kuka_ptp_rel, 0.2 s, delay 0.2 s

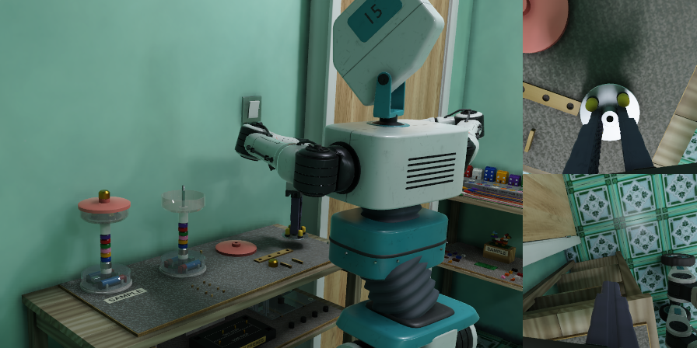R joints 109 65 -113 111 -85 81 -35, 420 -319 107, 0 0 -100, -98 18 0, 0. L joints 93 -7 -104 63 -80 78 -74, 485 -81 67, 1 0 -100, 62 -79 0, 21. Torso joints 364. Base. Camera -855 1059 621, 78 -58 -21, -59 -81 3

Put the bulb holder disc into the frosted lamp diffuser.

R: PTP_REL {A1 -0.06, A2 -0.03, A3 -0.03, A4 0.01, A5 -0.05, A6 -0.07, A7 0.04}
R: GRIP(0.4)
L: PTP_REL {A1 4.12, A2 7.04, A3 -0.43, A4 5.63, A5 2.64, A6 1.13, A7 1.13}
L: GRIP(0.3)
